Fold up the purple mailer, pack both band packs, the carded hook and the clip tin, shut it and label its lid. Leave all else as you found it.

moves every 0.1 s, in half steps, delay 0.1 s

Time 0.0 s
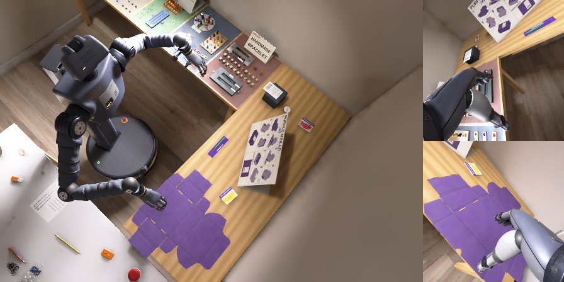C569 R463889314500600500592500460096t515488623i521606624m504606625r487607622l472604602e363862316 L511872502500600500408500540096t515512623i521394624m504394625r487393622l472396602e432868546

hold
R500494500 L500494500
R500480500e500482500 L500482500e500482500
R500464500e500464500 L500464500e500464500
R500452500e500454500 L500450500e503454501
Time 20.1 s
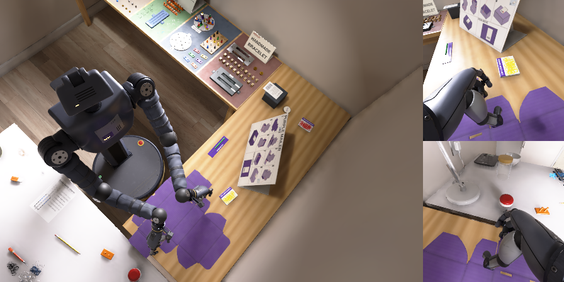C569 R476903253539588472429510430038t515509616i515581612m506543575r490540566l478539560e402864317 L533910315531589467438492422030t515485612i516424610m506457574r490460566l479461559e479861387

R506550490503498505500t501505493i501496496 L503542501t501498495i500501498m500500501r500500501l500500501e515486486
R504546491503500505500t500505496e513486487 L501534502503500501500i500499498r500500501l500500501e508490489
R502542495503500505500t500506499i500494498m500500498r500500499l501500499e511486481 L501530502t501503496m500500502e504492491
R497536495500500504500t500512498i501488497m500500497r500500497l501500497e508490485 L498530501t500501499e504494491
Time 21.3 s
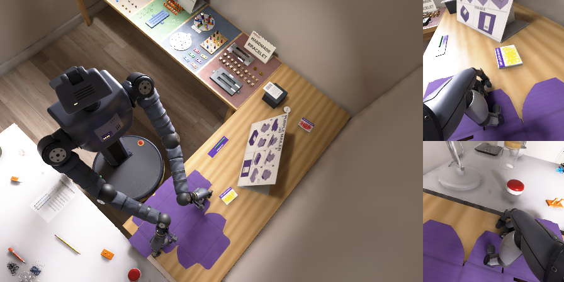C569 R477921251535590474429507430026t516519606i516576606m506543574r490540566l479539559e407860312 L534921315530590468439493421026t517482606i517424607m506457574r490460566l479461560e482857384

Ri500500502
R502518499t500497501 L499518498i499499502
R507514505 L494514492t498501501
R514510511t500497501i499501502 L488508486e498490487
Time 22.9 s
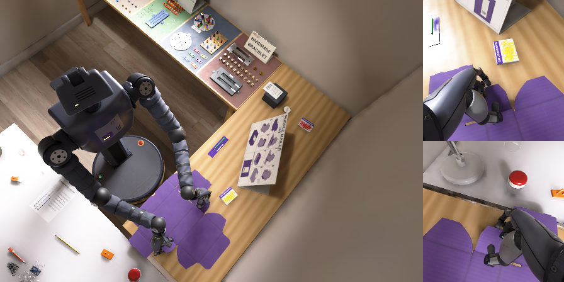C569 R482911255552585492433535434025t516521607i517577606m506544570r490540563l478540557e401862311 L530911310515585449444465425023t517476605i516420607m506457569r490459562l479460556e489858393

R543468550517498485500m500500498r500501498 L457466450484502513500t500499500i501508499
R548484554523498479500t500499500i500495502m500500499e507502505 L450480445477502521500t500502501i500505501
R545502549524500477500t500501499i500496500e496500493 L455496446473500522500t500501501i500502501m500500501r500500501l501500501
R541514542524500477500t501503499i501496500e494502496 L457514450473500522500t500499500i500502500
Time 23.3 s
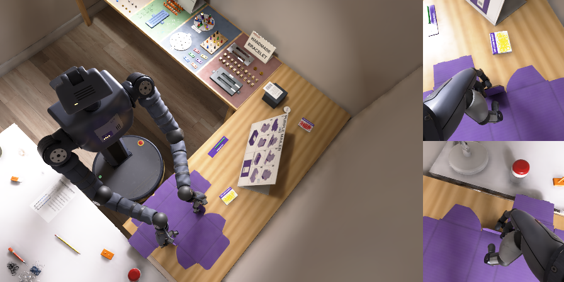C569 R491905266563578503439552440021t516522606i517571607m506543568r490541561l479540555e402862311 L521905301505578438448449432020t517477606i517426607m506457567r490459561l478460555e486859390

R537522542521500480500t501505499i501495499e501504511 L461522454477500516500t500496499i500504499
R532532542514500484500t501502500i500497500 L464530464482500513500t500496499i500504499
R526544534512500487500t501503500i500497500m500500501l500500501 L472542471485500510500i500503500
R518554522509500491500t500503499i500497500 L481552480488500508500t500497500i500503500e487502496
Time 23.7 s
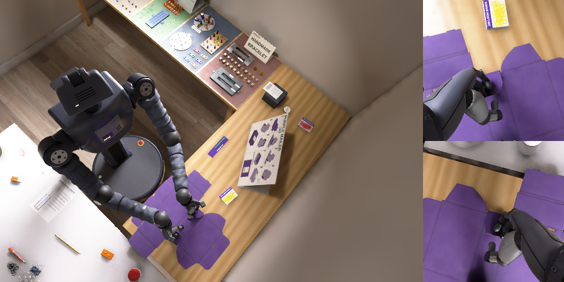C569 R498911274572568512446566447014t517526606i518566606m506544569r490541561l479540555e403863314 L513911292497569427454435440014t517473605i517431606m506457569r490459562l479460556e481860388

R511552513506500495500t500504499i500496500 L489552487494500505500t500497500i500503500e491500496
R504540507t500504499i500498500l500500499 L493540495t501496499i500503500r500500499l500500499e493502495
R502524508t500501500i499502502m500500501r500499501l500499500 L489526496t501496499i500501502m500500499r500500498e494508501
R498500510t500497501i498508504m500500502r500499503l500500502 L490504498t500506502i498493506m500500505r500500502l500500502e497510513
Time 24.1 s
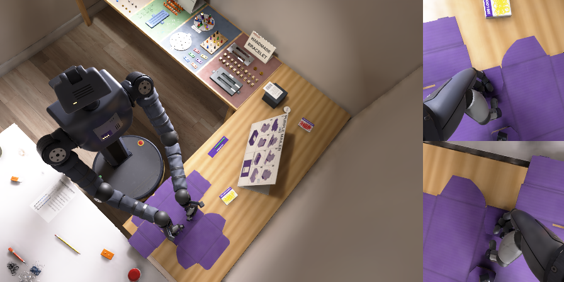C569 R498915275574567512448567447006t517530605i519558603m506543570r490541561l479540556e404863315 L512915291498567426454433441005t517468604i519439603m506457569r490459561l479460555e481860388

R488466508504500500500t500495502i498511505m500500502r500498503l500500502e472510489 L491470509i497490507r500499503l500500503e503512523
R477434507502500499500t500495501i498510504m500500502r500499503l500500502e464504473 L490436521i497488506e508512530
R470418506497496499500i499507502m500500502r500500502e463500467 L492412533t500503500i498492502r500500502e515508535
R470430511494492501500t500497500m500500503l500500501e464496464 L489416546499500498500t500503500i499496500l500501501e514508538
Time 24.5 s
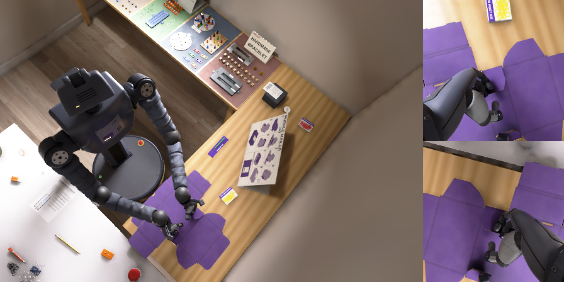C569 R494904277573567513448567447017t517525606i517569608m506543572r490540565l478540558e397864311 L510904295496567426455432442018t517475607i516427610m506457574r490458564l479460558e482863393

R471464517487484504500m500500502l500500501e460500473 L487444567508500494500t500502500i500501498e510514546
R471492523479478506500t500498500i500501499e460506487 L482470585516500487500t500503500r500501501e506516553
R470506529475474508500 L474490596524500481500l500500501e503518555
R469508531473472509500t500498500l501499501 L467504599529500478500t499502500i500499499e499516552
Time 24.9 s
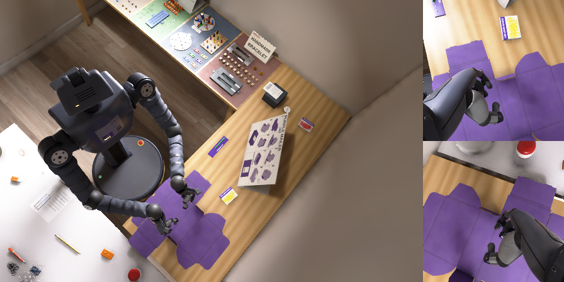C569 R488900281568572514454556431020t517523606i517572607m506543574r490540566l478540559e389865307 L507896312502574433450442435021t517478606i517428608m506457574r490459565l478461559e484866404

R471512530473472509500 L465516600531500478500e496514549
R474518529475474508500t499498500i499501500 L466526598532500475500t500502500i500498500
R476520528475474508500 L467538595532500475500t500502500e466524548
R474522529473474509500i500502500 L468548592530500476500t500502500i500498500e444530548
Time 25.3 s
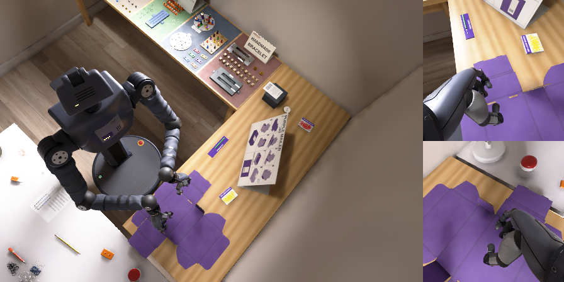C569 R482903288561579512467539414022t516521606i517572607m506543574r490540566l479539560e381867307 L500901333516586451442468425024t517480606i516426608m506457574r490460566l478460560e481870415

R476522528473474509500t500499500 L469560585531498478500e436530546
R479524529475474508500t500498500i500502500 L472566573529498478500t500501500e445522537
R478528527475474508500 L481560547521500485500e465512524
R479528526473472509500 L493546521510500493500
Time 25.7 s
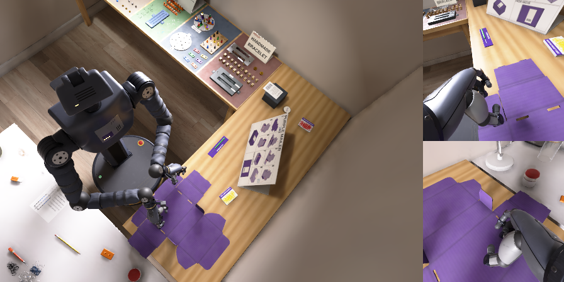C569 R476909294554584507483519403025t516519606i517574607m506543574r490540566l479539560e375867306 L495914349529590468439491421026t517481607i516425608m506457574r490460566l478460560e470874423

R481528525473474509500i500501500 L499524507
R481530525476476510500t500499500 L499508503
R484536521483482506500
R488542517490490503500
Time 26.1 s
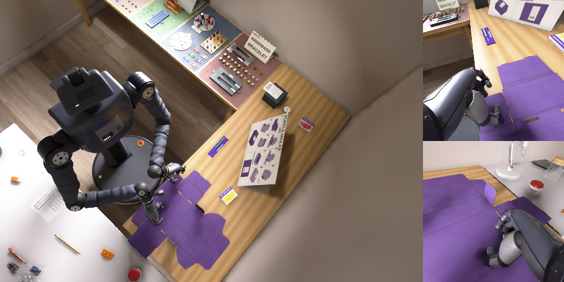C569 R472915298547588501500501400026t516518606i517575607m506543574r490540566l479539560e371868307 L494917350529590469440493421026t517482607i516425608m506457574r490460566l478460560e469875423

R494544510
R497538504e502502504
R500524500e504500498
Rt499499501i499501501e501502502
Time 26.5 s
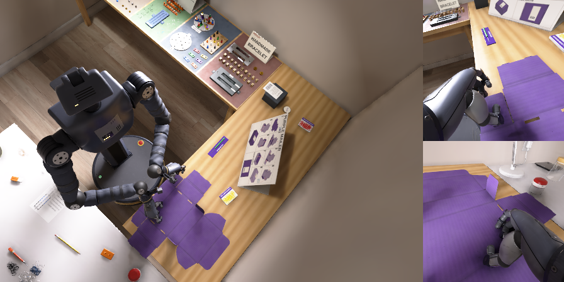C569 R471921300548588500501500400026t517519606i517575607m506543574r490540566l479539560e370868307 L494917350530590469440493421026t517482607i516425608m506457574r490460566l478460560e469875423

hold
hold
Rt498498501
hold
Rt497498501 L504502496
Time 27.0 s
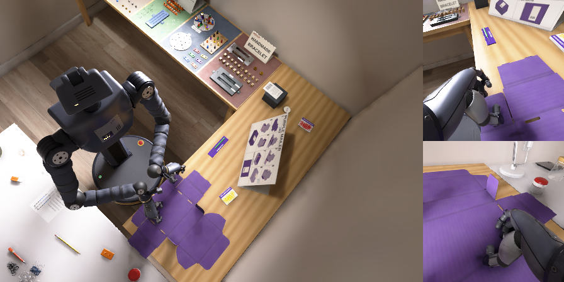C569 R471921300548588501502500400026t517519606i517575607m506543574r490540566l479539560e370868307 L494917350530590469440493421026t517482607i516425608m506457574r490460566l478460560e469875423

hold
Ri499502502
Rt497498501
Ri498502502
Rt496498501 L501502497
L497512495
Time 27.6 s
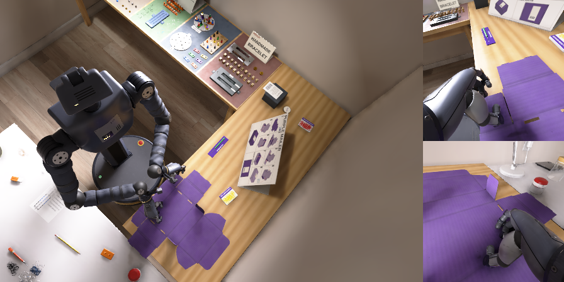C569 R471920300548588501502500400026t517518606i516575607m506543574r490540566l479539560e370868307 L494917350530590469440493421026t517482607i516425608m506457574r490460566l478460560e469875423

R498522501i498503502 L493524490
L491524487502502499500
Rt496497501 L491518487
L491510487500500500500
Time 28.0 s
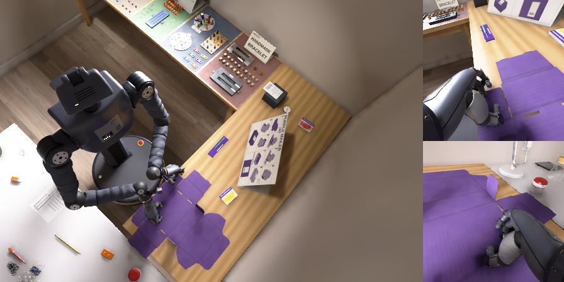C569 R471920300548588501501500400026t517518607i516575607m506543574r490540566l479539560e370868307 L493921348530590470439494421025t517481606i517424607m506457574r490460566l478460560e467875421

Ri498504502 L488508486t499502500
L492508488
Rt495496500 L496508491499500503500i499501501
L497498495489500510500t499501500i499501500
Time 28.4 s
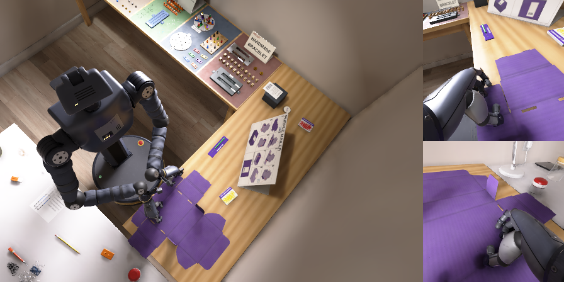C569 R471920300548588500501500400026t517519607i516575607m506543574r490540566l479539560e370868307 L491921347530590469439493421027t517481606i517421607m506457574r490460566l478460560e466875419

L498488496479500517500t500496500i500505500m500500499r500500499l501500499
L500480496473500522500t501491499i501510498m500500497r500500497l501500497e509498540
L500472496473500522500t501489498i501513497e497500539
L496468491479502515500i501513496m500500497r500500497e477504525
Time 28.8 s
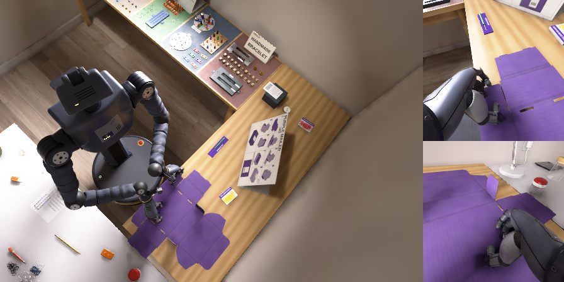C569 R472920300548588500501500400026t516519606i516576608m506543574r490540566l479539560e370868308 L491917347518587455442473423021t517475605i516421608m506456571r490460563l479460557e466875427

L489466483485502510500t500497499m500500497r500500497l500500498
Rt496495501 L475464468490500507500t499510502i500501501m500500503r500500502l500500502
Rt497494501 L464464455491500509500t500509502r500500504l500501503
L459470445483502515500t500505501i500503502
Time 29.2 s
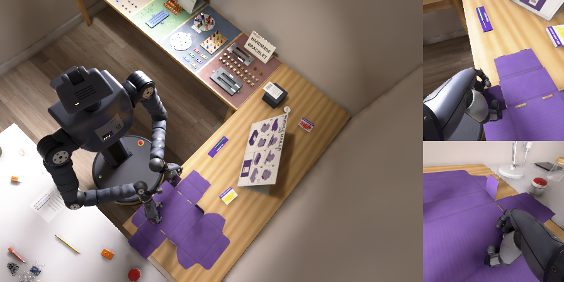C569 R472920299548588500501500400026t515520607i516577608m506543574r490540566l479539560e370868307 L488908343514584448444464426026t516478606i517417607m506457573r491460564l479461558e462876426

L456480439476502519500t500498500i500511500m500500499r499500500l500500499
Rt500498500i500496499l500500499 L454498436471502523500t500496499i500514500r499500498
Rt501504499i501490497m500500497r500501498l500500498 L457520437472502525500m500500497r500500497e473504491
Rt502510497i503484495r500500497l500500497 L468528449476500519500t500497499i500503501m500500498r500499498l500499498e481502498
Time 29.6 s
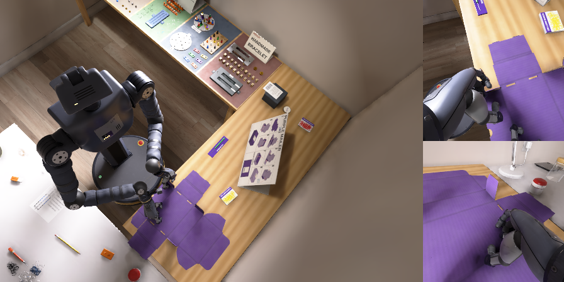C569 R471921299548588501501500400024t516521606i516575607m506543574r490540565l479539559e370868307 L479906331502575434449444434018t517476606i517429606m506457571r490460563l479461557e457877422

R502522504499500503500t501511497m500500497l501500497 L471532461480500514500t500497499i500503500r500499498
Rt498494501i499507502m500500502r500500502l500500502 L476546470486500512500t500497500
R502516495t497490503r500500502l500500502 L484554477488500508500t501497500i501503500
R501516493t497487503r500500503 L489552483t501496500i501504500
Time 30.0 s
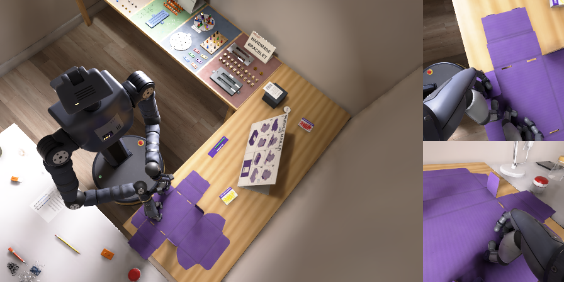C569 R471921300548588501502500400018t518525605i517571606m506543573r490540565l479539559e370868307 L473914324497567426455433441012t517472605i518433605m506457569r490459562l478460556e453877422

Rt497488503i499507502l500500501 L496544491t501495499i500503500
Rt497488502i499505502 L495540489t500494499i499500503m500499499r500500499l501500499
Rt496488502 Lt500504502i497490508m500500505r500500502l500500502
Rt496489501 Lt500506502i497487509m500499507
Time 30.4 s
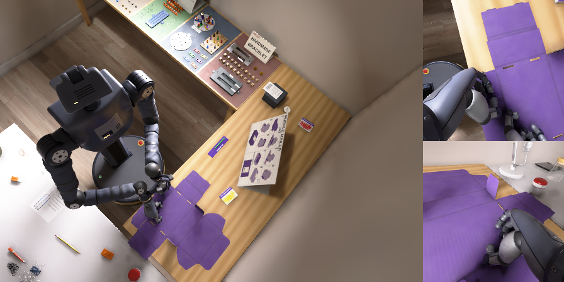C569 R471920300548588500502499400026t518520607i516576607m506543574r491540566l479539560e370868307 L474916325499568426454434440002t517467605i520443601m506458568r490459561l479460556e452877422

R500522500t495490500i499502501 Li496484510m500498507r500500503
Rt495490500 L492530484t500503500i496483509m500497506r500500503l500500502
Rt495490499 L497518486i495482509m500498504e506500504
R501520502t495490499 L503502487t500502500i495480508m500498504e512500505
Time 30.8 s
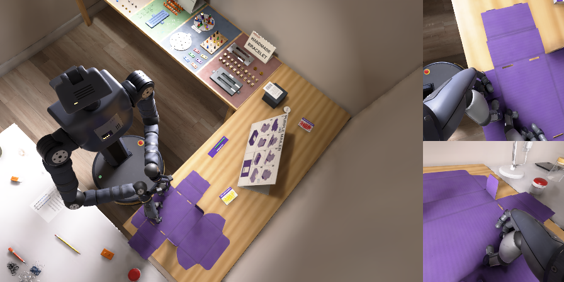C569 R471920299548588500501500400027t518518608i516577608m506543574r491540566l479539560e370868307 L473915325499568427453435440012t517474606i518438606m506456576r490459565l478460559e453877421

R501504502 L513472489i495481506m500499500r500501501l501501501e512500501
R496482502i499501501 L522444495i496483504m500500498e515498495
R478462500499508503500t495493498i500499500 L524428499e518496491
R456448497500518500500t500503498i500498499 L517436503t499499500i498494501
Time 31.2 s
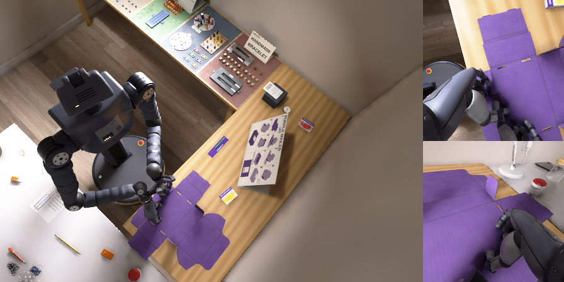C569 R470916299547588500499500400036t513510608i516578609m506543574r491540566l479539560e368868306 L477905323496567426455433441023t517475606i515418612m506456575r490460566l479461560e456877419

R445456492502526499500t503506498 L511464499499504498500t500492497i501510498m500501497r500499498l500500498
R445470485504534500500t504507498 L508488494504508494500t501488496i503518495r500500497
R450484480504538503500t503504499 L513502489506516486500t502484494i504525492m500500497r500500497l501500497
R450490480504538503500e488506513 L515508486510522479500t501489496m500500497r500500497l501499497
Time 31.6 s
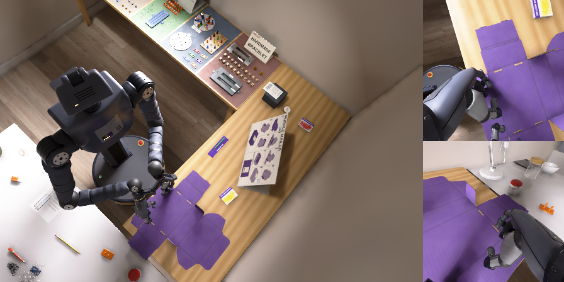C569 R458909296545589492477503403028t516517606i516576608m506543574r491540566l479539560e363869309 L479900322495569428448437443004t518464603i517434608m506457572r490460564l479461558e459876417

R449496479503538501500e487504511 L515510486511526477500t499513504i500495500m500500502r500500502l500500502
R448500477504538500500e488504513 L512514485512526474500t498518505i498488502m500500502r500500502l500500502
R449508474505538502500 L511516486512526474500l500501502
R451516473504538503500 L511520486512526476500t499508501m500500502r500500502l500500501
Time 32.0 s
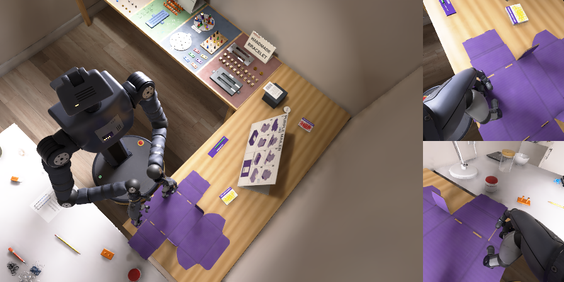C569 R447909291541589482451506413027t516518606i516576608m506543574r491540566l479539560e360870311 L482903319495576435427453450018t517476606i517429608m506457573r490460565l479461559e466875415

R453524474504538503500 L509520487511526477500i500498500r500500502l500500501
R459532476504536503500 L507522487510526475500t500503500i500498500m500500501
R471534483503526501500 L504522489512528474500
R484532490502514499500 L502522490512528476500t500502500e526492494
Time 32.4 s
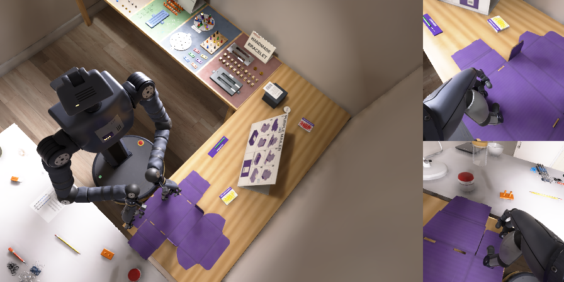C569 R438915286535590475431507428027t516518606i516576608m506543574r491540566l479539560e359871316 L483908317498582443411472463023t516480606i517426608m506457574r490460566l479461559e471873414

R493518495 L502522490512526476500i500499500r499499500e526492494
R499506498 L502522490511526477500i500499500
L500522491510526475500t500501500
L499526494511524477500t500501500i500499500
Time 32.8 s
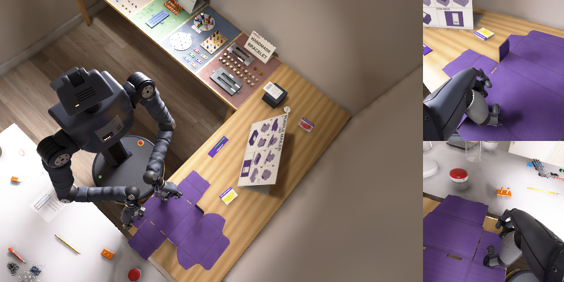C569 R437917285535590475429507430027t516518606i516576608m506543574r491540566l479539560e359872316 L484912315502587450402491480025t517481606i517425608m506457574r490459566l479461560e475872412

L499532494507518483500
L499538494504510491500r501500500
L499542498503504496500
L500540500
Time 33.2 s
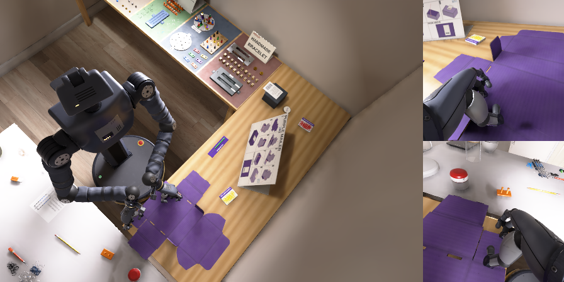C569 R437917285535590475429507430027t516518606i516576608m506543574r491540566l479539560e359872316 L484920314505589454401500489026t517482606i517425608m506457574r490459566l479461559e475872412

L500524500
Lt499501501
Li499499501
Lt498502501
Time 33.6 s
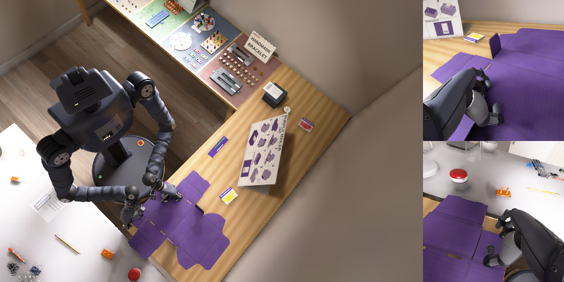C569 R437917285535590474429507430027t516518606i516576608m506543574r491540566l479539560e359872316 L484921314505588453401500489026t518481606i517425607m506457574r490459566l479461559e475872412

hold
Lt497502501i498499501
R503502496
Li498499502l501500501
R503502496 Lt497503501
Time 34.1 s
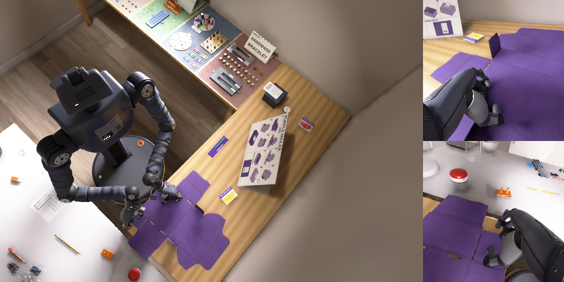C569 R437917285535590474429507430027t516518606i516576608m506543574r491540566l479539560e359872316 L484921314505588453401500489026t517482606i516425607m506457574r491459566l479461560e475872412

hold
Li499498502
hold
R503510496 Lt497503501
R504522494501498502500e504498494 Li498497502
R506526495 Lt496503501l499500500
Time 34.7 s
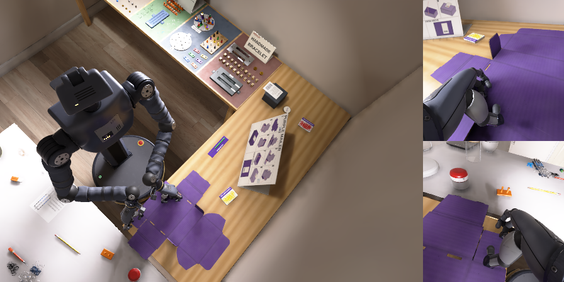C569 R437919285535590475430507429027t516518606i516576608m506543574r491540566l479539560e359872316 L484921314505588453401500489026t517481607i516425607m506457574r491459566l479461560e475872412

R508520498
R510512506500498500500
R513510512 Li498497502l500501499
R513510512i500499501 Lt496504500i498496502
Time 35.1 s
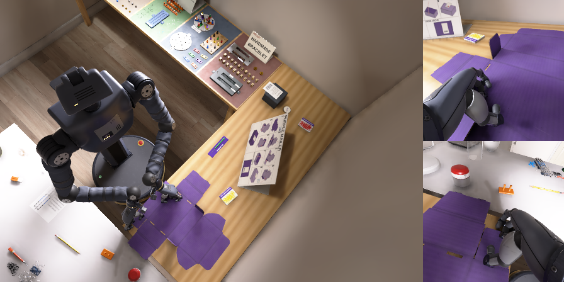C569 R438921285535590474430507429026t517519606i516576607m506543574r491540566l479539560e360872316 L484921314505588453401500489026t517481607i516425607m506457574r491459566l478461560e475872412

R510510506
R505502502508500494500t499498501
R504490500519500484500t498497501 Ll500499501
R504480498526500476500t499499500i500498501 Lt496505501
